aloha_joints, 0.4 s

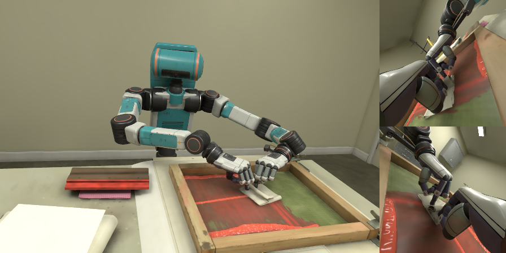R joints 96 15 -78 69 77 -33 4, 744 122 20, 30 36 -88, 57 67 47, 0, tips 21 45 80, 18 50 119, 6 37 87, -9 31 78, -20 32 71. L joints 86 42 -59 68 117 -54 -58, 735 166 19, 32 -38 -87, -36 80 -48, 0, tips 22 -44 80, 18 -50 119, 6 -36 87, -8 -32 78, -19 -32 71. Torso joints 210. Camera 1465 -303 504, -90 26 -34, 24 96 10
[1.506, 0.740, -1.037, 1.179, 2.050, -0.934, -1.009, 0.00, 0.022, -0.044, 0.080, 0.018, -0.050, 0.119, 0.006, -0.036, 0.087, -0.008, -0.032, 0.078, -0.019, -0.032, 0.071, 1.674, 0.267, -1.356, 1.198, 1.345, -0.572, 0.069, 0.00, 0.021, 0.045, 0.080, 0.018, 0.050, 0.119, 0.006, 0.037, 0.087, -0.009, 0.031, 0.078, -0.020, 0.032, 0.071, 0.210]

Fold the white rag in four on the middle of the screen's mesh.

[1.546, 0.821, -1.149, 1.370, 1.829, -0.734, -0.643, 0.00, 0.021, -0.045, 0.080, 0.018, -0.049, 0.120, 0.007, -0.037, 0.087, -0.008, -0.032, 0.078, -0.019, -0.032, 0.071, 1.666, 0.271, -1.357, 1.203, 1.339, -0.567, 0.071, 0.00, 0.021, 0.045, 0.080, 0.018, 0.049, 0.119, 0.006, 0.036, 0.087, -0.009, 0.031, 0.078, -0.020, 0.032, 0.071, 0.210]
